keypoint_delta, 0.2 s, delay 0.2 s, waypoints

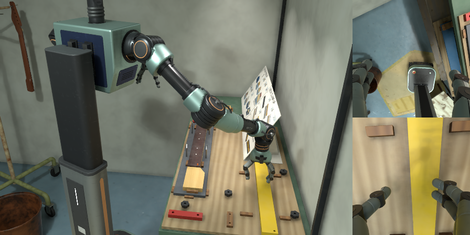R 359 864 1219, 0 100 0, 99 0 -15, 70, tips 0 -44 145, 12 43 146, -12 43 147. L -171 658 1894, 0 100 0, 84 0 -55, 126, tips 0 75 145, 12 -74 147, -12 -74 147. Base. Camera 936, 0 42 91, 100 0 0

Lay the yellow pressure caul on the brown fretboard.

R523503454505500499496499501t500500500i500500500m500500500 L500500500500500500500500500 B500500500
